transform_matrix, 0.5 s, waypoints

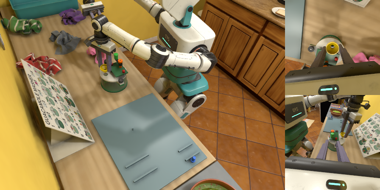R 463 -215 241, -14 89 -43, 99 16 0, 30. L 519 9 147, 0 0 -100, 56 -83 0, 50. Base. Camera 696 851 893, -29 -59 -75, -92 39 6
right matrix: -0.069 0.988 -0.142 0.463 0.420 0.158 0.894 -0.215 0.905 0.002 -0.426 0.241; gripper: 0.030
left matrix: 0.827 0.563 -0.001 0.519 0.563 -0.827 0.001 0.009 0.000 -0.001 -1.000 0.147; gripper: 0.050
base: 0.000 0.000 0.000

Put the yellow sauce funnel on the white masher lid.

right matrix: -0.074 0.985 -0.157 0.462 0.420 0.174 0.891 -0.214 0.905 0.000 -0.426 0.241
left matrix: 0.827 0.563 0.002 0.520 0.563 -0.827 -0.001 0.010 0.001 0.002 -1.000 0.131; gripper: 0.040
